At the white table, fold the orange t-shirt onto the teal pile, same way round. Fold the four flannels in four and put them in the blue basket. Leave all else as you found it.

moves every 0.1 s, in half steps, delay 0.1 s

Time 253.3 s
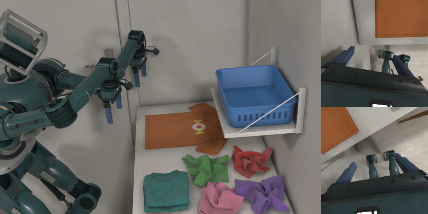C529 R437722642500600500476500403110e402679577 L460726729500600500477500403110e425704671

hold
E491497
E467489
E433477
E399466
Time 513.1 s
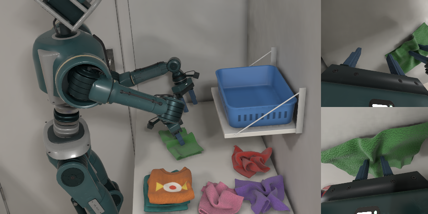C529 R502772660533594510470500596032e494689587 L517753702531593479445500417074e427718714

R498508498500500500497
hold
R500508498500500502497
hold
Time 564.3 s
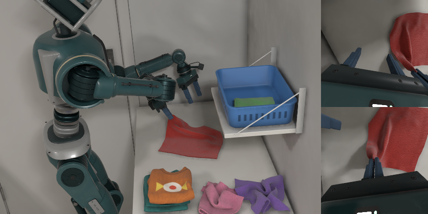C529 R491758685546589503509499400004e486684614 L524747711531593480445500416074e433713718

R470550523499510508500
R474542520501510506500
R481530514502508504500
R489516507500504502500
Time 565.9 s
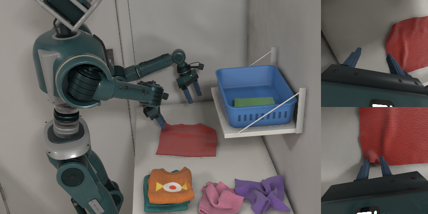C529 R485769690542591500503499400030e476691622 L524747711531593480445500416074e433713718

hold
hold
R500482502500500500518e510486501 L500500500500500500474
R498462500e518476500
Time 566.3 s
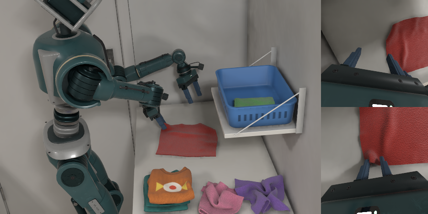C529 R485768690542591501503499400032e476691622 L524747711531593480445500416074e433714718

R496444498500498500500 L500500500500502500500
R498436496498492502500 L500500500500506500500
R503450486494482503500 L498502498502512502500
R508468475490472505500 L496502496502518502500
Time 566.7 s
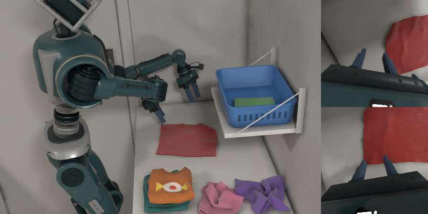C529 R484756689541591502509498400048e482685619 L523747711529593479442500419048e434713718

R513484461487466507500 L495504494504520502500
R518486451487466507500 L495506494504522504500
R521490444489466507500e543474446 L493508491504522504500
R523492440489466507500e541470441 L493508491504520504500
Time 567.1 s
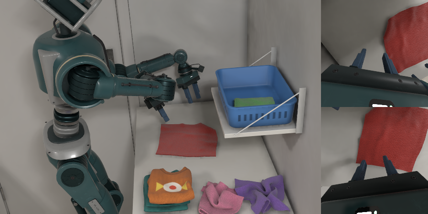C529 R488753678536593504536490407048e491680610 L522748709523595477429500430048e435712719

R523494438487466507500 L491508491504520504500
R523496442487466507500 L491508489504522502500
R521500448491466509500 L491508489504524502500
R518502451493466509500 L491508487504528502500
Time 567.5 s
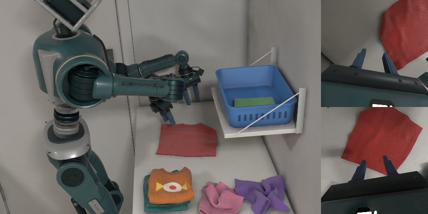C529 R492752668530595505556487418048e497675597 L520750708518596477419501441048e436711719

R518502455495466508500 L489508487506532503500
R518502457495464508500 L487510487508534503500
R518502459497464510500 L487510487508534503500
R518504459497464510500e510480449 L487510485508536503500
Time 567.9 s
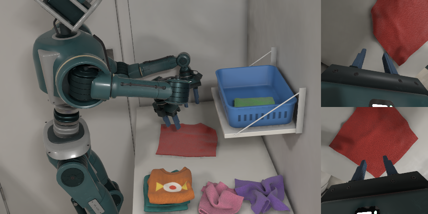C529 R496753659522597509576488436048e501672586 L518752705511597478408502462048e438710720

R518506459497466510500e508480453 L487512483508536503500
R518508459497466510500e506484454 L488512481508536503500
R518508459499464510500e504488454 L486512479506534503500
R520510460497464510500 L484512479506534501500
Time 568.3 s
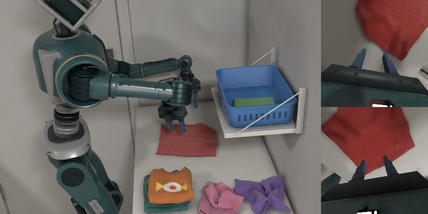C529 R500754650513598512590494457048e502669576 L515754701504598482401501487048e439709719

R517512461497464508500 L484512479508534501500
R517512463497466508500 L484514481508534503500
R515512469499472508500 L488510481506528503500
R512510479499480506500 L491508485504520500500
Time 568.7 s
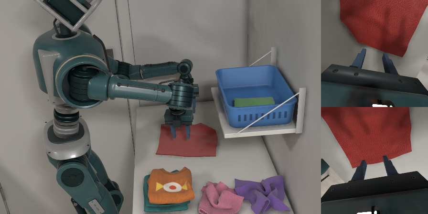C529 R504757642503599513598500481048e502668569 L512757696499599487401500512048e439709719

R505506488500488504500 L495504492502512500500
hold
hold
hold
R504506502498500498500 L502504496
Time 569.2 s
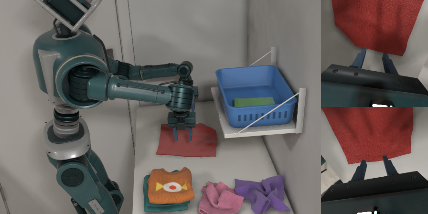C529 R504757641501599513599501485048e502668568 L511757695498599487401500515048e439709718

R508514505 L503510490500498500500
R513522507 L505516484
R515528509500498500500 L506522482500498500500
R515532509 L504528482500496500500
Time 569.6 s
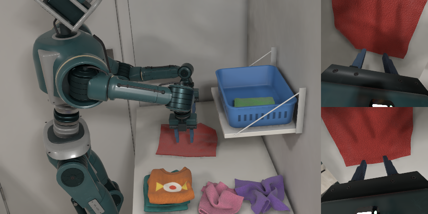C529 R506761643502599512599500486048e501671570 L512760693498599487401500514048e440710716

R511534507500498500500 L501532486
R506536505e496518518 L501534488
R504536504e496516518 L501534492
R502530502 L498528496
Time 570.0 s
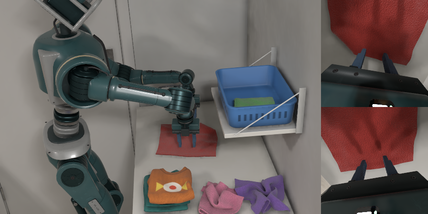C529 R508769644502599512599500486048e501675574 L513767690498599487401500513048e440711713

R500522500 L500522498
R500510500 L500512500
hold
hold
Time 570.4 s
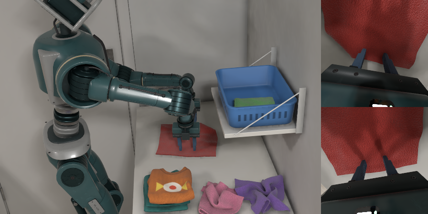C529 R508772644502599512599500486048e500676575 L513770690498599487401500513048e440711713

hold
R500502500 L500502500
R500504500 L500504500
R500506500 L500506500
R500506500 L500506500
R500508500 L500508500
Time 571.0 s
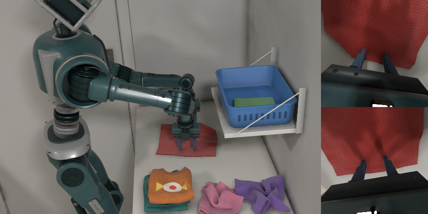C529 R508772644502599512599500486048e500677575 L513771690498599487401500513048e440711712

R500508500 L500508500
R500508500 L500508500
L500508500
L500508500
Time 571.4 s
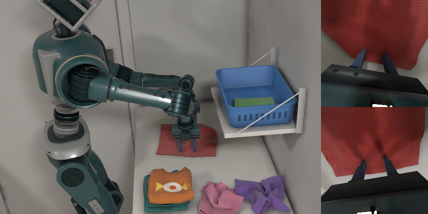C529 R508773644502599512599500486048e500677575 L513772690499599487401500513048e440711712

R500506500 L500508500502500500500
hold
hold
hold
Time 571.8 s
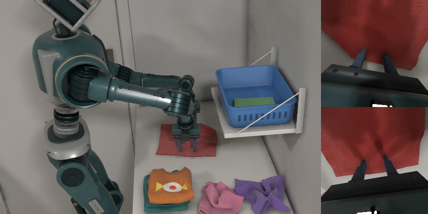C529 R508773644502599512599500486048e500677575 L513772690499599488401500513048e440712712

hold
R500506500500500500497 L498508500498500500497
L498506500
R500506500498498500497 L498506500500500502500
L500508500500500502497
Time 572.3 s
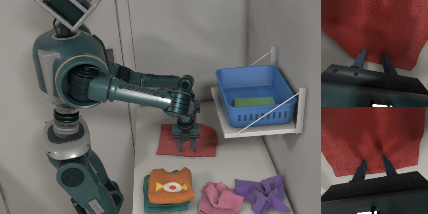C529 R508773644502599511599500487043e500677575 L513772690499599488401501513045e440712712

R500506498500500500497
L498506500500500500497
R500506498500500500497
L498508502500500502497
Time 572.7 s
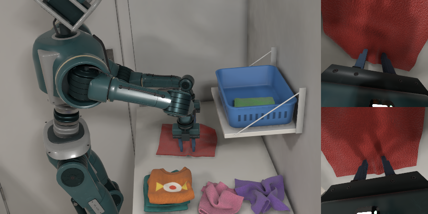C529 R508773644502599512599499487038e500677575 L513772690500599488401501513037e440712712

R500508498500500500497
L498508502500500502497
R500506498500500500497
L498508500500500502497
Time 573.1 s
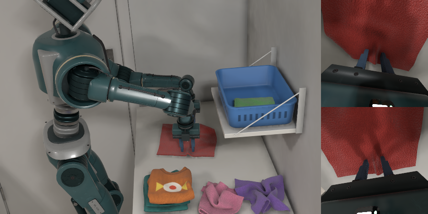C529 R508773644502599512599499487032e500677575 L513772690499599488401501513032e440712712

R500506498498500500497
L498508500500500500497
R500508498500500500497
L498508502500500502497
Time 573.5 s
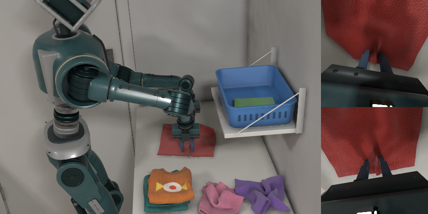C529 R508773644502599512599499487027e500677575 L513772690500599488401501513029e440712712

R500506498500500500497
L498508502500500502497
R500506500500500500497
L498508502500500500497
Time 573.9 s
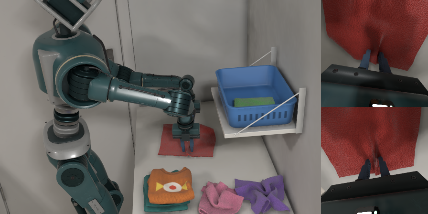C529 R508773644503599512599499487022e500677575 L513772690499599488401501513024e440712712

R500508498500500500497
L498508502500500502497
R500506498498500502497
L498508500500500502497
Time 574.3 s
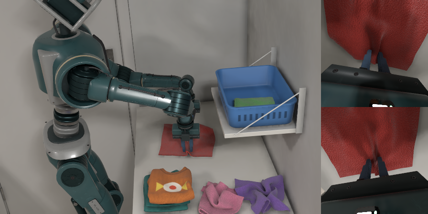C529 R508773644502599512599499487017e500677575 L513772690499599488401501513019e440712712

R500508498500500500497
L498508502502500500497
R500506498500500500497
L498508502500500502497
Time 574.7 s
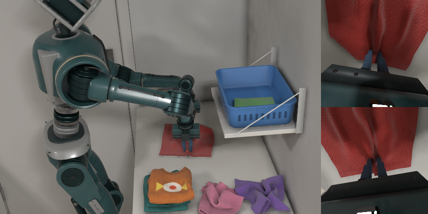C529 R508773644502599512599499487013e500677575 L513772690499599488401501513015e440712712

R500508498500500500497
L498508500500498502497
hold
L498508502500500500500
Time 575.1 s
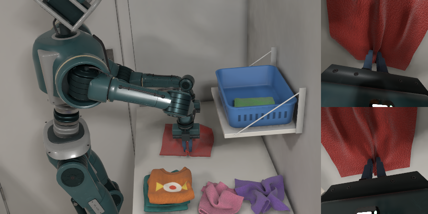C529 R508773644503599512599499487012e500678575 L513772690499599488401500512012e440712712

L498508502500500500497
R500506498
hold
R500506498498500502497
hold
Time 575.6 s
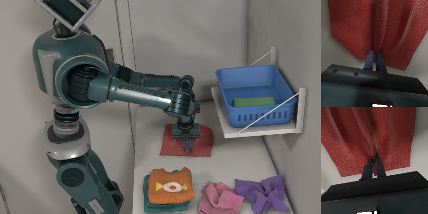C529 R508773644502599512599499487011e500678575 L513772690499599488401501512009e440712712

hold
hold
hold
R494496499499500494495 L498498502498500496495
R492484499499500486495 L498486502499500490495
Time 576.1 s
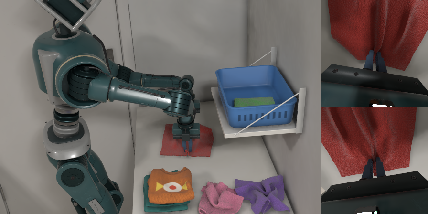C529 R508772644505599511599497487006e500677575 L513771690501599487401503512005e439712713

R492468499498498478500 L500468502498500480500
R498454496498496474500 L502452498496498472500
R513446491498492472500 L505446492496492472500
R523446486498490474500 L509448487498488474500
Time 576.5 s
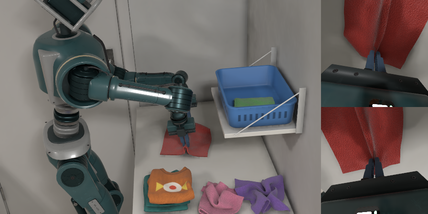C529 R508764643520597511598481490005e501671573 L513763689518597486402519510005e431715718

R532452483498488476490e508458483 L511452485498488476500
R536454479498488478500 L512456483498488478500
R536454479498488478500 L514456483500488480500
R536454481500488480500 L514456483500488480500
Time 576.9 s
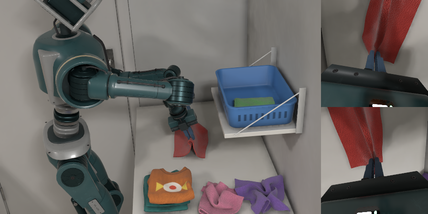C529 R515754639535593512594465499005e503663569 L515753686534593488406534501005e427717719

R536454481500488482500 L514454483500488480500
R536456481500488482500 L515454485502488482500
R536456483500488482500 L517456483501488484500
R535458485501488484500 L519458484501488484500
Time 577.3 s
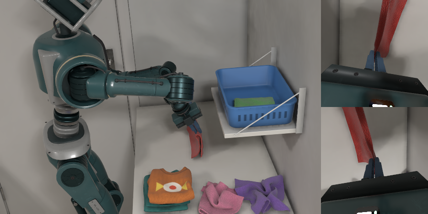C529 R523743635547587517587452508004e502658563 L519743682548587492412547492005e427717717

R531464487501490488500 L515466485501490486500
R523474490501494490500 L513474489501494490500
R512486495 L506486495
L502496500500498498500
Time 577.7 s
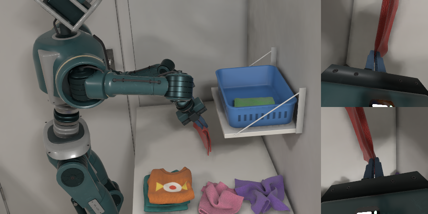C529 R527739633551584519584447511004e501654558 L521738680553585494415552489005e428717716

hold
hold
L500500500
hold
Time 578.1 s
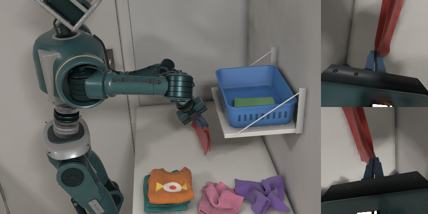C529 R527739634551584519584447510004e501654558 L521738681553584495416553489005e428718715

hold
hold
hold
hold
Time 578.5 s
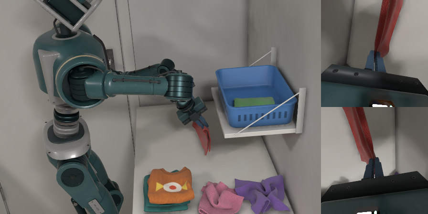C529 R527739634550584519584447510004e501654558 L521738681553584495416553489005e428718715

hold
hold
hold
hold
